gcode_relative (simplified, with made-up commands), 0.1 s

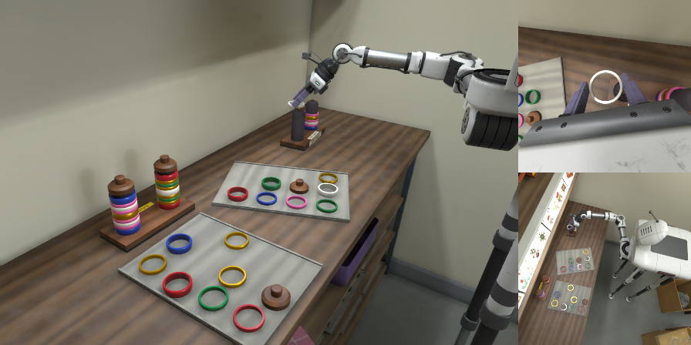R 842 -227 182, 58 26 -77, 40 -91 -1, 58. Base. Camera 241 943 588, 48 -74 -47, -83 -55 3

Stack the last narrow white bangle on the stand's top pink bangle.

G91 G1 X2.6 Y-24.1 Z-0.5 A0.1 B0.0 C-0.6 S54.5
